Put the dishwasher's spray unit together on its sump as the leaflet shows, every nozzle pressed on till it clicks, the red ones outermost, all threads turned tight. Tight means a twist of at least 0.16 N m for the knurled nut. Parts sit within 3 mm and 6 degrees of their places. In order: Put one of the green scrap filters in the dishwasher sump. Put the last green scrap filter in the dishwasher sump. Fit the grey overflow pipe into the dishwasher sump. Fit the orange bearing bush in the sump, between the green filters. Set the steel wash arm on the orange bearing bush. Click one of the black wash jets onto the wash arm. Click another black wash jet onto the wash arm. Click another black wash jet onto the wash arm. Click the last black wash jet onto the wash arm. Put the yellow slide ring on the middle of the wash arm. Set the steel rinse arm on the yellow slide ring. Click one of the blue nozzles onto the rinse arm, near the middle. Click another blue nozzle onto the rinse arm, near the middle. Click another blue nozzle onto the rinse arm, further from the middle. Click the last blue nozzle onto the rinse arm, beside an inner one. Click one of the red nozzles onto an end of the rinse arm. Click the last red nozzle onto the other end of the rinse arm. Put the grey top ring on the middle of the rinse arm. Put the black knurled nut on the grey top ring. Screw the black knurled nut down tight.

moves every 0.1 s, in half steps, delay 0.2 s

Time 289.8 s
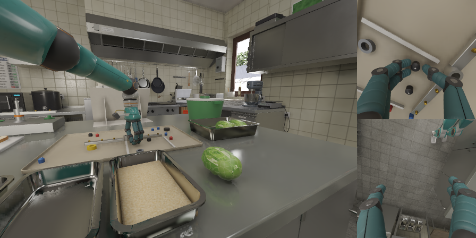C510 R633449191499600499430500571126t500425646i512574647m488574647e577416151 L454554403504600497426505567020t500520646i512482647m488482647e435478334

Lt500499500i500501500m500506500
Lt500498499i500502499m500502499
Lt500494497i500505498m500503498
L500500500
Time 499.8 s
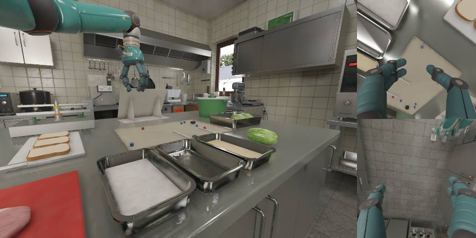C510 R629447194499600499430500571126t500425646i512574647m488574647e573414153 L456496397501600501409501542041t500529645i512471647m488471647e423459332

hold
hold
hold
hold
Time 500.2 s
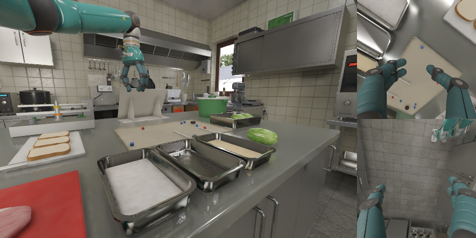C510 R629447194499600499430500571126t500425646i512574647m488574647e573414153 L456496397501600500409501542041t500529645i512471647m488471647e423459332

hold
L494506502500502500500t500499500i500502500m500502500
L488518502500506500500t500495500i500505500m500505500
L484550502498510498500
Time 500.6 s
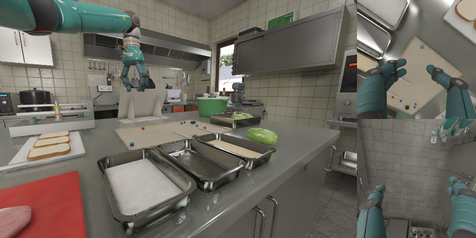C510 R629447194499600499430500571126t500425646i512574647m488574647e573414153 L456496397501600500410501543041t500529645i512471647m488471647e423459333

L484580502498514498500t500495500i500505500m500505500
L482594504498514498500t500498500i500502500m500502500
L484596504498516498500t500494499i500505499m500505499
L486596502498516498500t500498500i500502500m500502500
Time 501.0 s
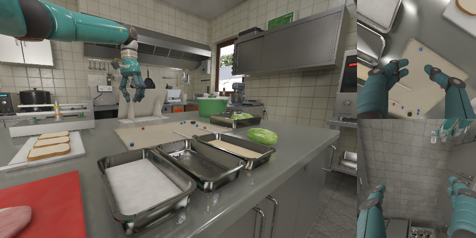C510 R629447194499600499430500571126t500425646i512574647m488574647e573414153 L452509397502600499413502550030t500524645i512476647m488477647e420462332

L488598500500516498500t500493498i500506499m500506499
L488596500500514498500t500501500i500499500m500499500
L490590502498514498500i500499500
L494574502498510498500m500498501
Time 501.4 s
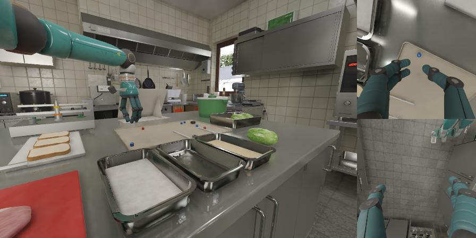C510 R629447194499600499430500571126t500425646i512574647m488574647e573414153 L450528398503600498419504559024t500521645i512480646m488480646e416469332

L496554500500506498500t500502501
L498528500
hold
L500500500
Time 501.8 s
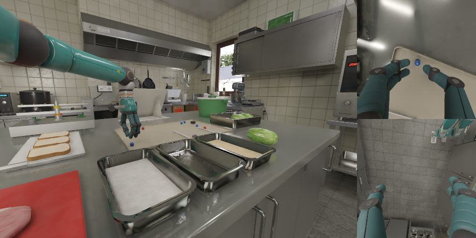C510 R629447194499600499430500571126t500425646i512574647m488574647e573414153 L448545398504600496424505565026t500522645i512479646m488479647e416475332

hold
L500502500
L502512506
L504524510
L504532508
